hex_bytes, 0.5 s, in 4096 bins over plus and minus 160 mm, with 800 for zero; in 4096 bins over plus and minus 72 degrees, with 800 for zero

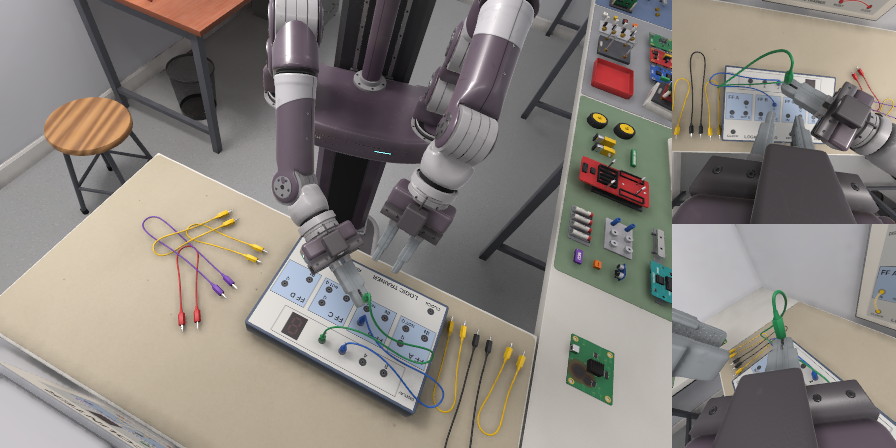R 115 583 244, 55 29 -78, -84 14 -53, 3. L 154 528 293, -26 90 -35, -85 -5 53, 26. Base. Camera 806, 10 83 55, 99 -12 0

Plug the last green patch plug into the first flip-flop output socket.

7EE7F67FB800800800FFF800800800800800800B98800800800
